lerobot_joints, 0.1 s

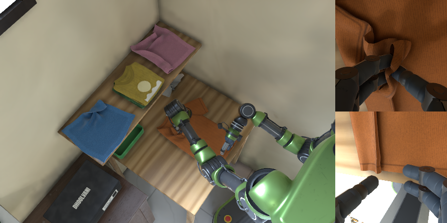R joints -18 -2 107 65 -95 104, 383 44 876, -12 40 -91, 26 -87 -42, 30, tips 0 -24 145, 12 23 146, -12 23 146. L joints -7 29 67 28 -97 99, 621 134 834, -7 21 -97, -6 -98 -21, 0, tips 0 5 146, 12 -5 147, -12 -6 147. Torso joints 633. Base. Camera 60 567 2493, 37 -24 -90, -61 -79 -4
{"right_j1.pos": -18.1, "right_j2.pos": -2.1, "right_j3.pos": 106.7, "right_j4.pos": 65.4, "right_j5.pos": -95.1, "right_j6.pos": 103.7, "right_grip.pos": 24, "right_thumb_x.pos": 0.0, "right_thumb_y.pos": -24.5, "right_thumb_z.pos": 145.1, "right_index_x.pos": 11.5, "right_index_y.pos": 22.9, "right_index_z.pos": 146.4, "right_middle_x.pos": -11.5, "right_middle_y.pos": 23.0, "right_middle_z.pos": 146.4, "left_j1.pos": -6.7, "left_j2.pos": 29.3, "left_j3.pos": 67.2, "left_j4.pos": 28.4, "left_j5.pos": -97.4, "left_j6.pos": 98.8, "left_grip.pos": 0, "left_thumb_x.pos": 0.0, "left_thumb_y.pos": 5.2, "left_thumb_z.pos": 145.5, "left_index_x.pos": 11.5, "left_index_y.pos": -4.6, "left_index_z.pos": 146.8, "left_middle_x.pos": -11.5, "left_middle_y.pos": -5.7, "left_middle_z.pos": 147.2, "t1.pos": 633.4, "forward.pos": 0.0, "left.pos": 0.0, "turn_left.pos": 0.0}

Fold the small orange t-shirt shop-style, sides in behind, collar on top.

{"right_j1.pos": -18.1, "right_j2.pos": -2.1, "right_j3.pos": 106.7, "right_j4.pos": 65.4, "right_j5.pos": -95.1, "right_j6.pos": 103.6, "right_grip.pos": 24, "right_thumb_x.pos": 0.0, "right_thumb_y.pos": -24.9, "right_thumb_z.pos": 145.2, "right_index_x.pos": 11.5, "right_index_y.pos": 23.4, "right_index_z.pos": 146.5, "right_middle_x.pos": -11.5, "right_middle_y.pos": 23.7, "right_middle_z.pos": 146.5, "left_j1.pos": -9.4, "left_j2.pos": 31.8, "left_j3.pos": 63.6, "left_j4.pos": 23.4, "left_j5.pos": -98.0, "left_j6.pos": 101.1, "left_grip.pos": 0, "left_thumb_x.pos": 0.0, "left_thumb_y.pos": -26.5, "left_thumb_z.pos": 123.6, "left_index_x.pos": 11.5, "left_index_y.pos": 21.2, "left_index_z.pos": 131.5, "left_middle_x.pos": -11.5, "left_middle_y.pos": 20.9, "left_middle_z.pos": 131.5, "t1.pos": 633.4, "forward.pos": 0.0, "left.pos": 0.0, "turn_left.pos": 0.0}
